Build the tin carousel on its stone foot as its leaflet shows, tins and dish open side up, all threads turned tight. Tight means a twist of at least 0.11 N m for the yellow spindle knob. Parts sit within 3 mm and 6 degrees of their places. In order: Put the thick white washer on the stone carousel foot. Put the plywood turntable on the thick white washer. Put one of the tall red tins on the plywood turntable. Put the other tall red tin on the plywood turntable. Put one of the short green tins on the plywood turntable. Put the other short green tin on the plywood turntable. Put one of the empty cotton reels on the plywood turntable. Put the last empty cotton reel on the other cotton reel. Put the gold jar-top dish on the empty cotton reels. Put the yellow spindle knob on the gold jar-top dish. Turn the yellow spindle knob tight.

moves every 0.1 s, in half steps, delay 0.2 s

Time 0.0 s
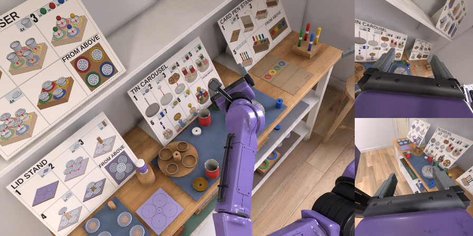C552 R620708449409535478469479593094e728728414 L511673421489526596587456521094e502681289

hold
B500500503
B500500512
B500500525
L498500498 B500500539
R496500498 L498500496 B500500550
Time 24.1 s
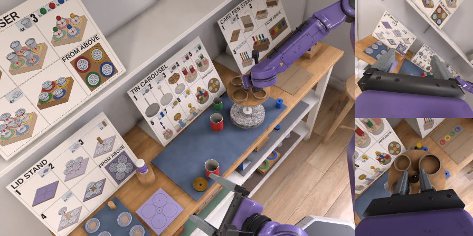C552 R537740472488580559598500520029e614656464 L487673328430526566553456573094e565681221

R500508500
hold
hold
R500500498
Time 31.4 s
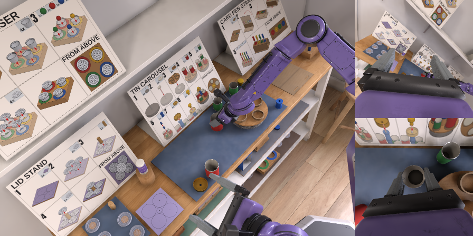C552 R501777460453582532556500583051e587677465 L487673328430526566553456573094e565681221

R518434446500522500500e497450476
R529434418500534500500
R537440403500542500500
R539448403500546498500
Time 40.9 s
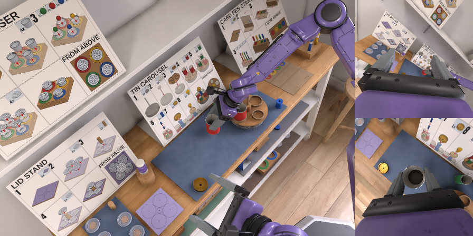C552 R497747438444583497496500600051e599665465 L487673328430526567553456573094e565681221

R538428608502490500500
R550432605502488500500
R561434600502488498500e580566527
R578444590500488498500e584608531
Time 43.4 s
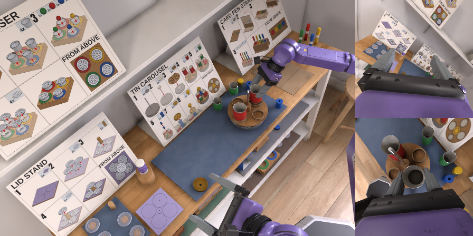C552 R546762479446583485474500596051e654732462 L487673328430526566553456573094e565681221

R500512498
R500512500
R500512500
R500512500
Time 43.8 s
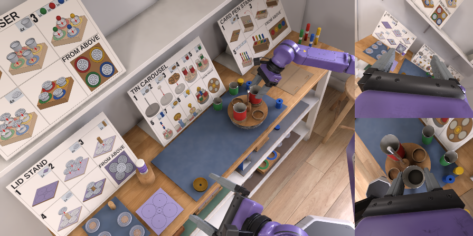C552 R545763479446583485474500596051e654732462 L487673328430526566553456573094e565681221

R500512500
R500512500
hold
hold
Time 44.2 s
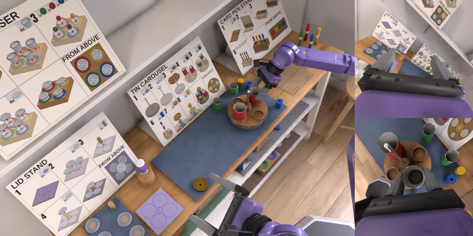C552 R545765479446583485474500596051e654733461 L487673328430526566553456573094e565681221

hold
R500500500500500500510
hold
hold
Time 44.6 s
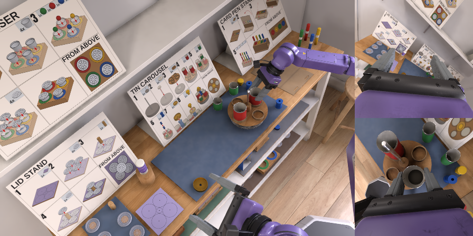C552 R545766479446583485474500596051e654733461 L487673328430526566553456573094e565681221

hold
R500494500
R500470500
R496442504500502498500
R481424526501512492500
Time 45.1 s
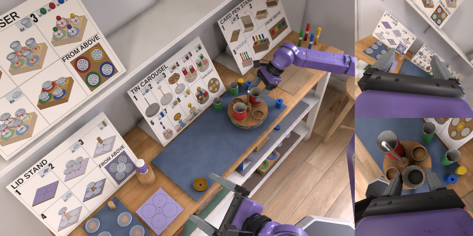C552 R545766479446583485474500596061e654733461 L487673328430526566553456573094e565681221

R460424553500520486500
R440452579502530480500
R430486592501536476503e415384564
R429520599501538476500e402352557
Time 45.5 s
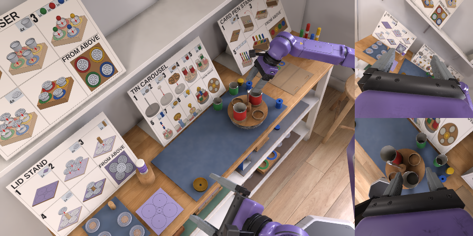C552 R541754484449586489481501598061e650727467 L487673328430526566553456573094e565681221

R434540598504538477500
R447564584504534481500
R459580565504526485500
R476586539503516492500
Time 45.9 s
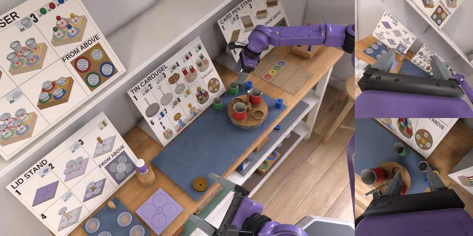C552 R529757500462592499503502600064e633702477 L487673328430526566553456573094e565681221

R488576517
R499550506
hold
hold
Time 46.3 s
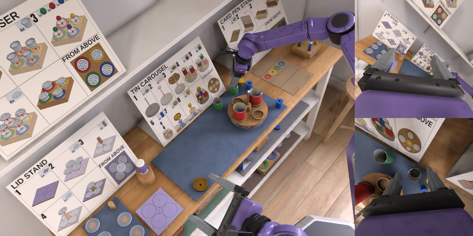C552 R525770507467594504512500599064e617689477 L486673328430526566553456573094e565681221

hold
hold
R500522500
R500540498
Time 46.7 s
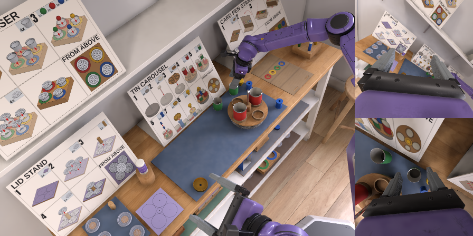C552 R525772507467594504512500599064e616689477 L487673328430526566553456573094e565681221

R500554498
R498550498
R500534498
hold
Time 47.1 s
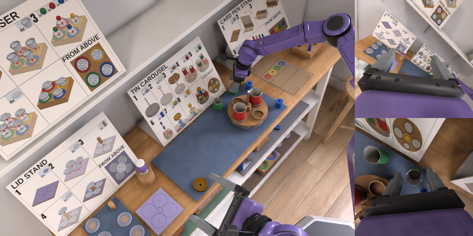C552 R525779507467594504512500599064e614690477 L487673328430526566553456573094e565681221

hold
hold
R500500500
R500500500500500500468
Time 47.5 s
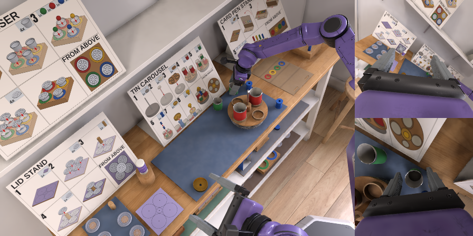C552 R525782507467594504512500599064e612691477 L487673328430526566553456573094e565681221

hold
R500500500
hold
hold
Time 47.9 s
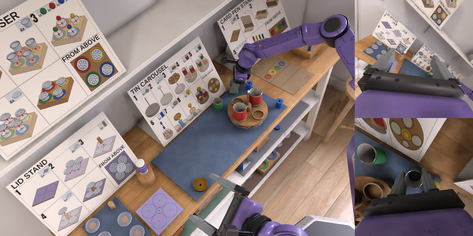C552 R525782507467594504512500599041e613691477 L486673328430526566553456573094e565681221

hold
R500474500
R502444498
R508410495500502500500
R517392486500506500500
R533388472500514500500
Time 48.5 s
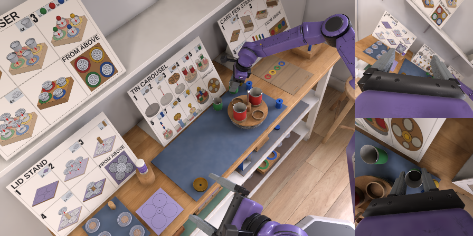C552 R525778507466594504512500599041e614690477 L486673328430526566553456573094e565681221

R549396456498520498500
R564414441498528498500e598628491
R577430431500534498500e582634479
R589444428502540498500
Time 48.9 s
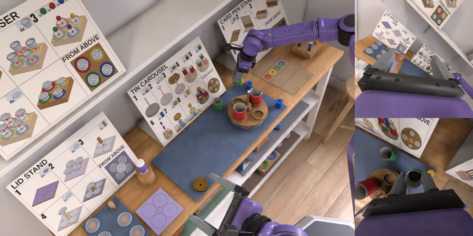C552 R530760503466594507519500598041e629695477 L486673328430526567553456573094e565681221

R590452422500542498500
R579460411500544498500
R560468403500546498500
R526480394500546498500
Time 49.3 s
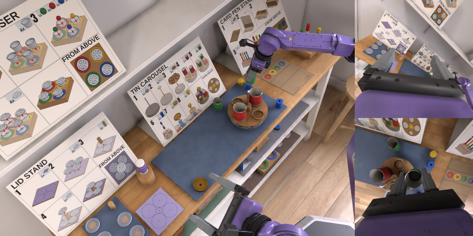C552 R543749490468594513539500592041e642716473 L486673328430526566553456573094e565681221

R496496392500542498500
R475528402500536498500
R471560421498528498500
R478588446498518500500
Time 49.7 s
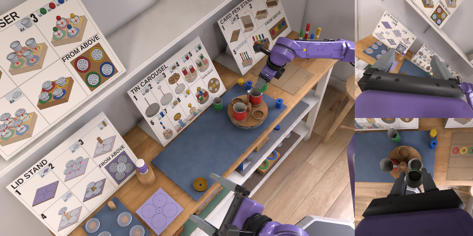C552 R550744473473594521562500579041e644717472 L487673328430526566553457573094e565681221

R488598469
R496588486498504502500
R499570494
R500544498
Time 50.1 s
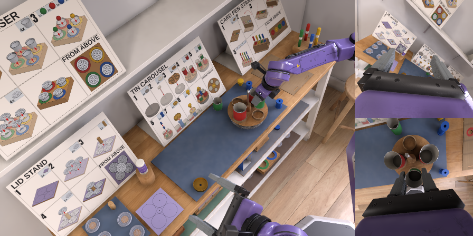C552 R546757462477594525572499570041e638710475 L486673328430526566553456573094e565681221

hold
hold
hold
hold
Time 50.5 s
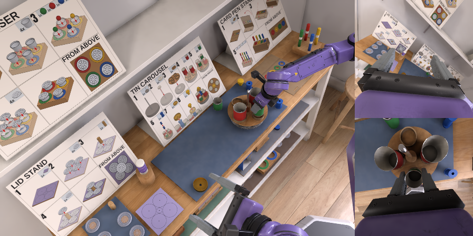C552 R546766462476594524572500569041e638711475 L487673328430526566553456573094e565681221

R500502498
R500506498
R500510498
R502512498
R502514500
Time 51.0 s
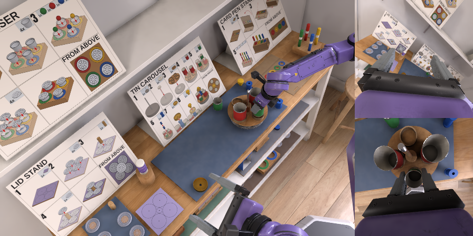C552 R546767461476594524572500569041e638711475 L487673328430526566553456573094e565681221

R500514500
R500514500
R500512500
R500510500
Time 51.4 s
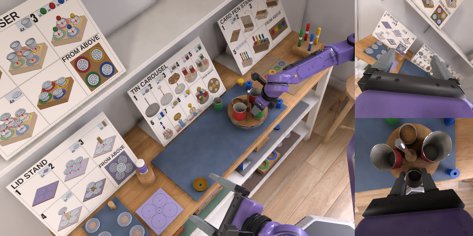C552 R546769461476594524572500569041e638711475 L487673328430526566553456573094e565681221

hold
hold
hold
R500500500500500500510
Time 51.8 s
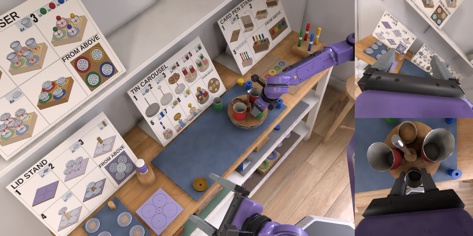C552 R546771461476594524572500569041e638710475 L487673328430526566553456573094e565681221

R500500500500500500509
R500496500
R500472500
R500444500
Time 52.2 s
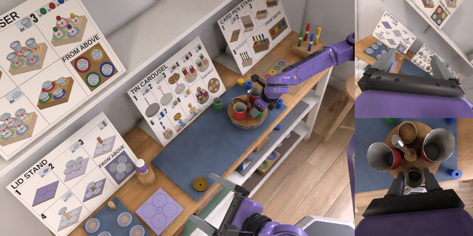C552 R546771461476594524572500569050e638710475 L487673328430526566553456573094e565681221

R498410500
R494388503500498498500
R479378512500494496500
R460388525497490494505
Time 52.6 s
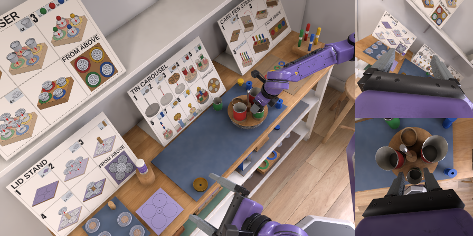C552 R546763461476594524572500569050e638710475 L487673328430526566553456573094e565681221

R432424542495484492500
R412468556493478491503e426386504
R400512561493474491500e411398496
R398542562491474491500
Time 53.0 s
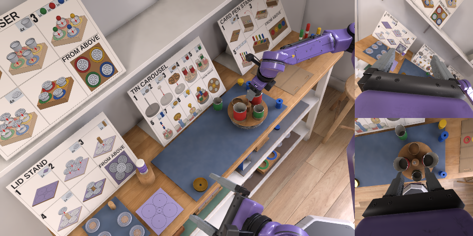C552 R540744465478595522568499573055e632699477 L487673328430526566553456573094e565681221

R402562559491474491500
R406570559493476493505
R414574556493478493500
R421574551495480494500
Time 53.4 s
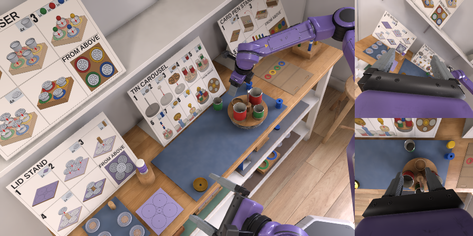C552 R523749475482597514556499583058e615683476 L487673328430526566553456573094e565681221

R434578542496482496500
R449578534498486498500
R468572522498492498500
R485562514500496500500
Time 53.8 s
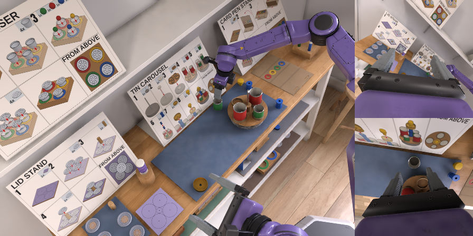C552 R508761484485599508546500589063e597683471 L486673328430526566553456573094e565681221

R497542506
hold
hold
hold
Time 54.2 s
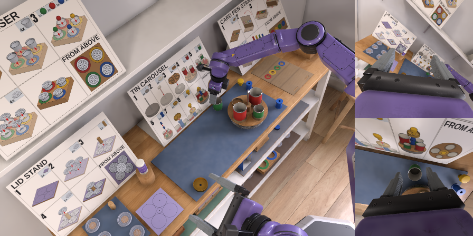C552 R504772487486599507542500591063e589688469 L486673328430526566553456573094e565681221

hold
R500520500
R502540500
R502554500
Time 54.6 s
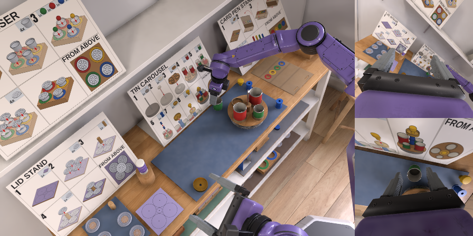C552 R504773487486599507542500591063e589689469 L487673328430526566553456573094e565681221

R502552500
R500534500
R500516500
R500502500
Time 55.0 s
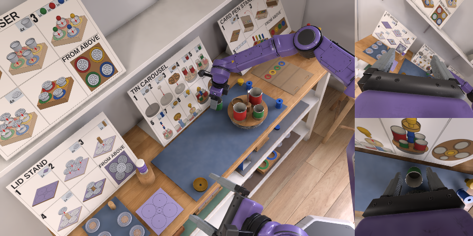C552 R504781487486599507542500591063e588692469 L486673328430526566553456573094e565681221

hold
R502500500500500500470
R500500500
hold
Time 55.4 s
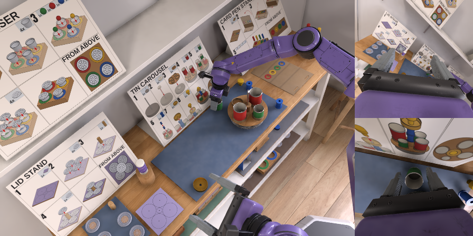C552 R504782487486599507542500591063e587693469 L487673328430526566553456573094e565681221

hold
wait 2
R500478500500500500490
R502454500
R512424497500496500500
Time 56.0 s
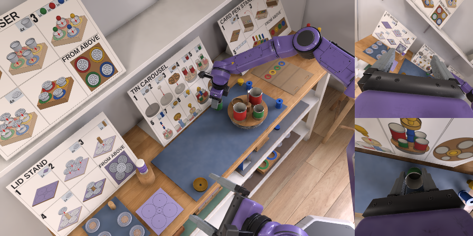C552 R504782487486599507542500591041e587693469 L487673328430526566553456573094e565681221

R527410491500492500500
R555414486500486498500
R580434479500480498500
R594464473498476498500
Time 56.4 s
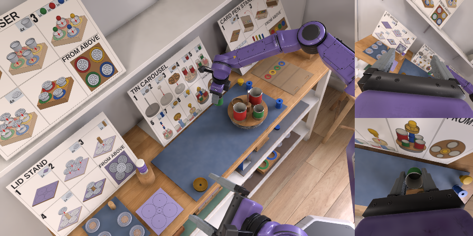C552 R506772487485599507540500592041e592688470 L486673328430526566553456573094e565681221

R592488474498476498500
R568512478498482498500
R543524485500488498500
R519524492
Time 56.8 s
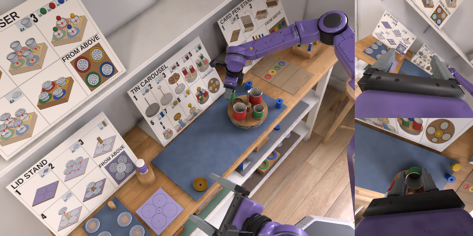C552 R520763483484599505529500596041e609686476 L487673328430526567553456573094e565681221

hold
hold
hold
hold
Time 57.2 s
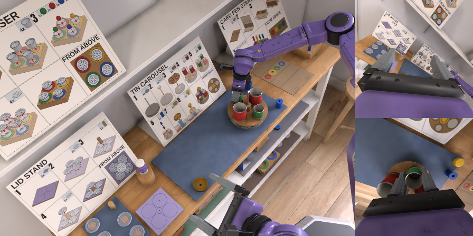C552 R526767481485599504523500597041e614688477 L486673328430526566553456573094e565681221

R500502500
R500506500
R500510500
R500512500
